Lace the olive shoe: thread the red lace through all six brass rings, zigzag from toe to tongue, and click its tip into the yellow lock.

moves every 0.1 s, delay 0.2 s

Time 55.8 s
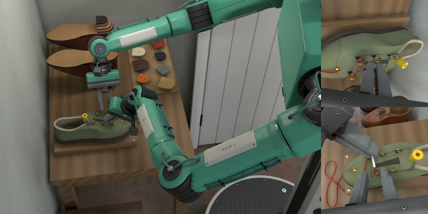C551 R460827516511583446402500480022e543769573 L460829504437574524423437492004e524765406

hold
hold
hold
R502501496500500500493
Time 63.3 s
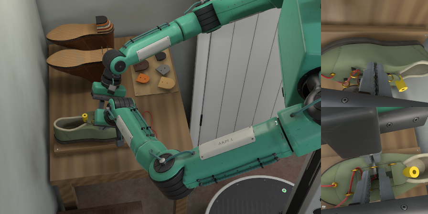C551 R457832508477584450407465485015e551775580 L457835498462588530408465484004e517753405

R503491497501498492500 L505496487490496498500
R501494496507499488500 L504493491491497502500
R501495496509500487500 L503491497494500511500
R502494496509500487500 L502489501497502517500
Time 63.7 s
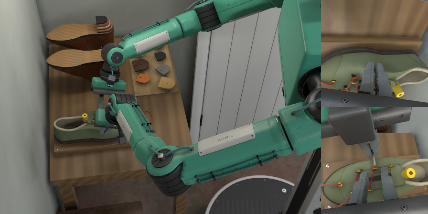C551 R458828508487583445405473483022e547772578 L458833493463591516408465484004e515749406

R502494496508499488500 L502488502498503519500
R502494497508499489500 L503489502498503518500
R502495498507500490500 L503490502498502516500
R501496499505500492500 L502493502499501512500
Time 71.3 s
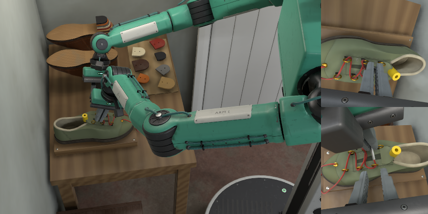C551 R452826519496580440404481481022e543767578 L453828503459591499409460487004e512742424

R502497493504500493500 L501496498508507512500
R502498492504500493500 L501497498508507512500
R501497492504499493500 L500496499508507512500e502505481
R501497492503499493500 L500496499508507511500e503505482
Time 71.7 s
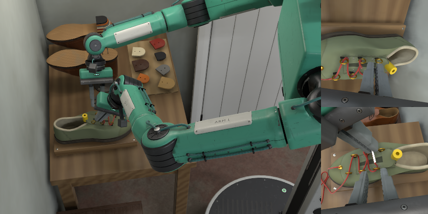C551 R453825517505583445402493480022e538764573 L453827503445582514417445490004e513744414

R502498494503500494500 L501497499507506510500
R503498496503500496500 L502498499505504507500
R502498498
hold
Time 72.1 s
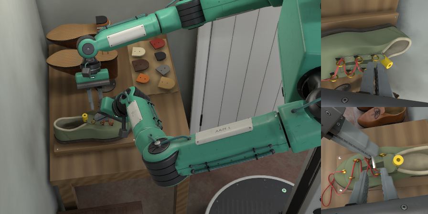C551 R453825514513585449402503480022e534761568 L453826503435571527425434492004e514746407

hold
hold
R502502496500500500493
R503504493
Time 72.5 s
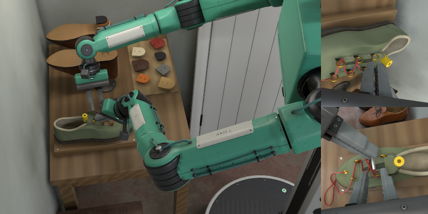C551 R453825514514585450402504480022e534761567 L453826503434570528426433492004e514747407

R503504493
R502503495
R502501497
R502500498
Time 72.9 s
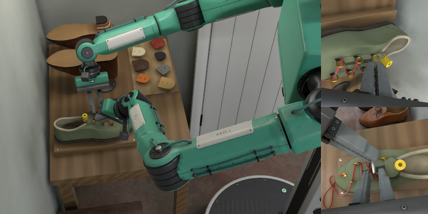C551 R453827511514585450402504480015e533761565 L453826502434570528426433491004e514747407

R502499499500500501485
hold
hold
hold
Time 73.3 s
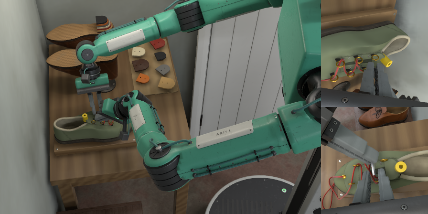C551 R453827511513585450402503480004e534762565 L453826503434570528426433492004e514747407

L501499499500500500512
hold
hold
hold
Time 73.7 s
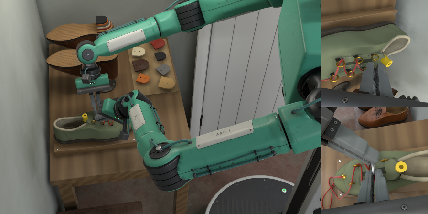C551 R453827511513585450402503480004e534762565 L453826502434570528426433492016e514747407

R501498500
R500498501503501504500 L502498495
R498497502507502508500 L503497490501501500510
R498497504510502511500 L503498488503501498500
R497497505511502512500 L501500490506502495500
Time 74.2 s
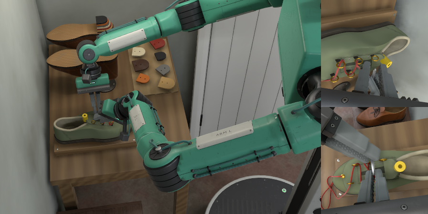C551 R452827511508588454402499481004e535762568 L454825501434570529426434492019e514746405

R497497505511503512500 L499502492507503493500
R496497505511503513500 L498502494508503492500
R496498504511502513500 L498502495508503492500
R497498504511502513500e501497508 L499502495508503493500
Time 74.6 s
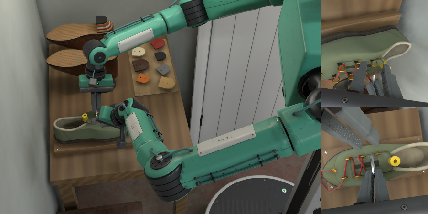C551 R451826514490594469403484483004e538763575 L453826497442572538420442488026e515745399

R499498502511502513500 L499502494508503493500
R500498500511502513500 L499503495508503492500
R501499499511502513500 L499502495508503492500
R501500498511502512500 L499502495508503493500e492480504
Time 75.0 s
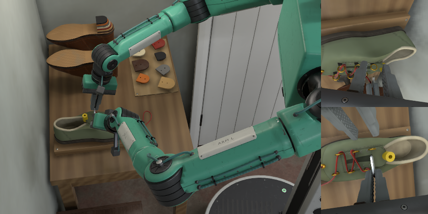C551 R449826515471594484407468482004e540763579 L452828495452573549413452485026e514743395

R502500498509502510500 L499501495506503494500e491479508
R502499498507502508500 L499500496504502495500e492481510
R502499500504501505500 Le495488508
L502499500501500499500
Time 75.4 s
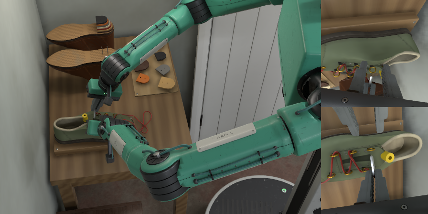C551 R449826514456590498412457479004e541764579 L451828493460572557409462485026e512736396

R501499500
hold
hold
hold
L503499500
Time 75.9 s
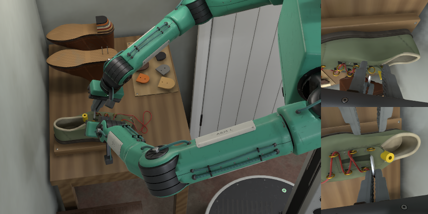C551 R449826514455589499413456479004e541764579 L451828493461572558409463484026e512735396

L504499501
hold
hold
hold
R500502497 L501500501504502501487
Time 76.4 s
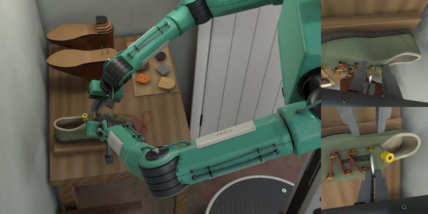C551 R449826514455589499413456479004e541764579 L451828494461572558409463484026e512735396

R499505495 L500501503507503502500
R499506492499500500500 L500503504507502502500
R500505492497499499500 L500504504503501501500
R500505493492497498500 L500504504496499499500
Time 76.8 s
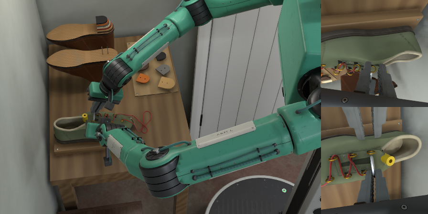C551 R449828512455589498413456479004e540765576 L450829494461566564409462484013e512737396

R500504494487495498500 L499502506490496499500
R500504495485494498500 L501502507487495498500
R500503494485495498500e504502504 L502502506487494498500e494491525
R501502494487496498500 L500500504487494498500e494488526
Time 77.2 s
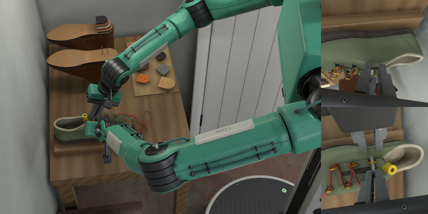C551 R448830509459589482412456481004e542767578 L450831497460574555409462485013e511736402

R501500495488496499500 L501501503487495498500e495491527
R501500497492497499500 L501500502492497499500
R501500498496498500500 L501499501
hold
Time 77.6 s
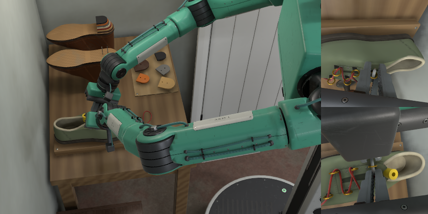C551 R448831507462586465412455483004e544768580 L449832499459582539409462485013e509732411

L501499499500500500500
hold
L501499499500500500487
hold
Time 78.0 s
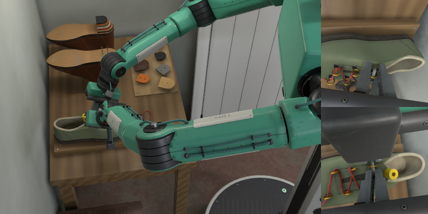C551 R448831507462585464413454483004e544768580 L449832499459583539409462485013e509732411

hold
hold
hold
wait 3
L501500498
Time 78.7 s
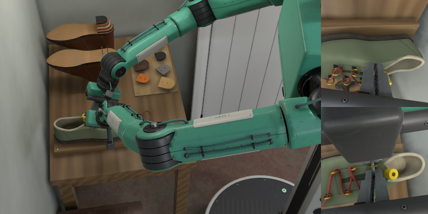C551 R448831507462585464413454483004e544768580 L449832499459583539409462484004e509732411

hold
hold
R501499498500500500510
R501499498500500500509
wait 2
R503497501499500498500 L502499498498499499500
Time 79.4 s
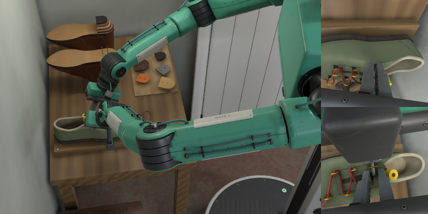C551 R448831507462585464413455483013e544768579 L449832498459583539409462484004e509732411

R507493502498499495500 L503499494495498496500
R515489503497499491500 L504498489492498495500
R526488503496499488500 L505496484490497497500
R534491503496499489487 L507494477488495498500
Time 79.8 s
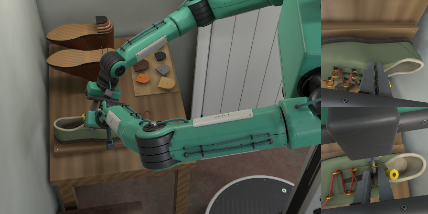C551 R450829508467587462410459483013e544767581 L449832497461586534408465484004e508730412

R538497502497499491500 L508492469486494498500
R540503501498499493500e514503516 L510488466486494498500e498489492
R539505501498499494500e514502516 L512482468487495497500e499487489
R537508499498499494500 L512477470488496497500
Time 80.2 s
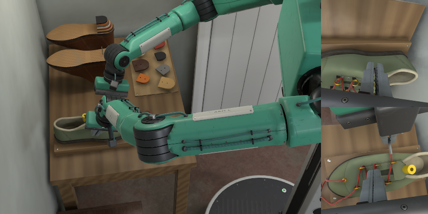C551 R464827509480588458405472484000e550768589 L452830487463592516408465485004e507724410

R532513498498499495500 L513475471488496497500
R523519496499499497500 L513476471489496498500
R511523494 L513475472489496498500
R504522494 L513474473490497497500
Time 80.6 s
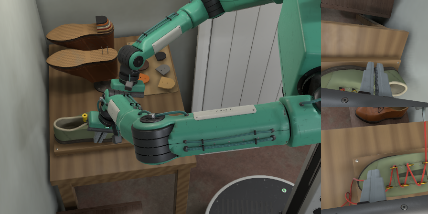C551 R478832509487589455404478484000e556771593 L457821475466594497407466485004e507715405

R501516498 L513474474491497497500
R500508504 L514473475491497498500e501477494
R499501511 L514472476491497498500e502475494
R498498516 L514471476492497498500
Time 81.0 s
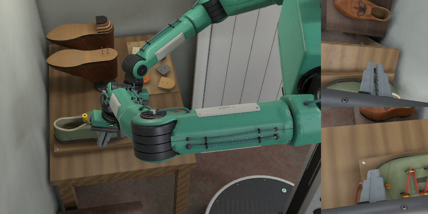C551 R480840508488589455404479483000e557773590 L462810464470594483407468485004e507705401

R498499519 L514471477492497498500
R497502521e501494506 L514472477492497498500
R497505520 L514472476492497498500
R497506519 L512474478493497499500
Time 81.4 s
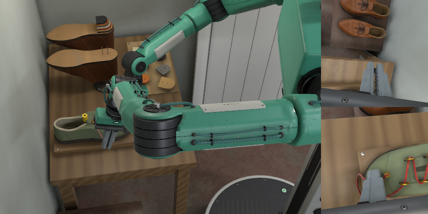C551 R479841515488588455404479483000e558772594 L467798455473592471406468485004e509695396

R499506514 L511479482494498499500
R500503509 L508485488496499499500
L504493494498499499500
hold
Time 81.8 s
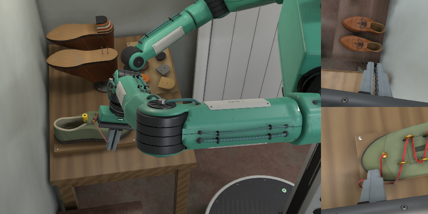C551 R477843522488589455404479483000e560772596 L472789447476590462406469485004e510689393

hold
L501499500
hold
hold
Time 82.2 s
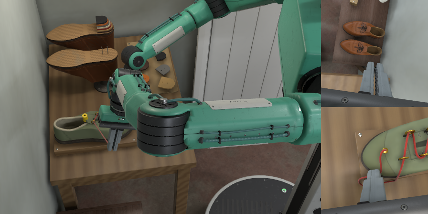C551 R477844523488589455404479483000e560772596 L472788446477589461406469485004e510688393

hold
L501499500
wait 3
L506490488
L511480476e509493473
R501498499 L515472465e515493458
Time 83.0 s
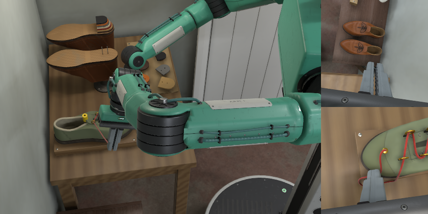C551 R477844523488589455404479483000e560772596 L472788446477589461406469485004e511688391

L518470459
L518468458
R501498500 L518468459
R501494502 L518468459
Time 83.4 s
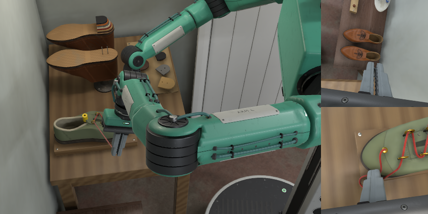C551 R477844523488589455404479483000e560771596 L478776432476590462406469485004e520682372

R500490503 L519468459e532485460
R498486502499501499500 L519468459e534489461
R496485500499501499522 L517468461e533503461
R494485498498500498500 L514475469e526509469
